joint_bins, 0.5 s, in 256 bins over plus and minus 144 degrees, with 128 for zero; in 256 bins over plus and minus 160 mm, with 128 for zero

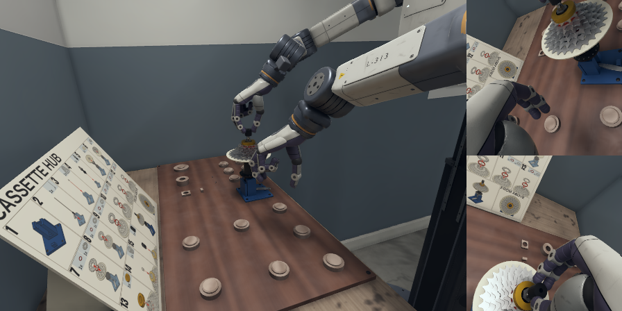R joints 62 19 -89 98 26 -79 84, 538 13 1044, 1 1 -100, 100 3 1, 13, tips 13 32 124, 23 60 125, 7 60 125, -10 41 60, -21 40 54. L joints 44 55 -84 112 22 -45 54, 462 177 964, 0 0 -100, -91 42 0, 61, tips 15 -8 124, 24 -85 125, 6 -85 125, -10 -40 66, -21 -39 60. Torso joints 922. Base. Camera 488 693 1210, 13 -93 -34, -99 -13 -5

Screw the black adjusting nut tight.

125 120 132 120 127 112 144 0 129 128 128 128 128 128 128 128 128 128 129 127 128 128 128 128 128 128 128 128 128 128 164 128 128 128 128 128 128 128 128 128 128 128 128 128 128 128 128 128 128 128
